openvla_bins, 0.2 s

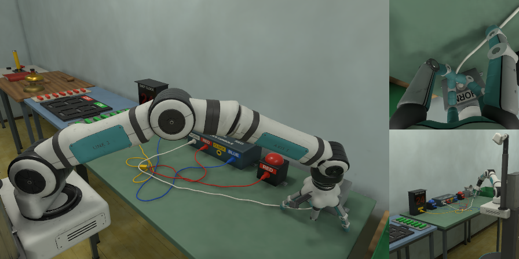R 380 251 812, 16 71 69, 46 -67 59, 0, tips 0 -5 130, 91 -30 144, 5 3 130, -6 0 130, -90 -29 144. Base. Camera 582, 2 -91 -41

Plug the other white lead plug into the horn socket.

130 127 129 129 132 128 19 128 128 128 127 128 128 128 128 128 128 128 128 128 128 128 128 128 128
